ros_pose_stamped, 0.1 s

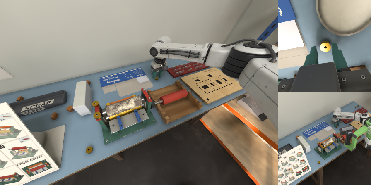R 938 -181 33, 0 0 -100, -5 -100 0, 36. Base. Head -25 50. Camera 512 162 478, 58 -27 -76, -43 -91 0
pose: {position: {x: 0.9381, y: -0.1815, z: 0.0328}, orientation: {x: 1.000, y: -0.024, z: 0.002, w: 0.001}}
gripper: {position: 0.0360}
base: {forward: 0.0000, left: 0.0000, turn_left: 0.000}
head: {pan: -0.439, tilt: 0.870}

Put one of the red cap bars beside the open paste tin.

pose: {position: {x: 0.9205, y: -0.1632, z: 0.0683}, orientation: {x: 1.000, y: -0.024, z: 0.001, w: 0.001}}
gripper: {position: 0.0280}
base: {forward: -0.0001, left: -0.0002, turn_left: 0.000}
